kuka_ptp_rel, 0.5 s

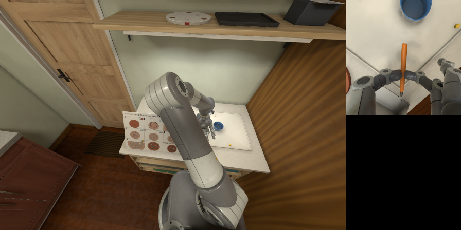R joints -51 45 -58 123 36 49 90, 500 -7 951, -1 -11 -99, -78 -63 8, 3, tips 0 -15 158, 30 95 176, 0 11 160, -30 95 176. Torso joints 839. Base. Camera 16 165 1703, 63 6 -77, 10 -100 0

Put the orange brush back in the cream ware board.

PTP_REL {A1 4.81, A2 3.58, A3 -2.51, A4 4.39, A5 9.69, A6 5.64, A7 14.28}
GRIP(0.0)
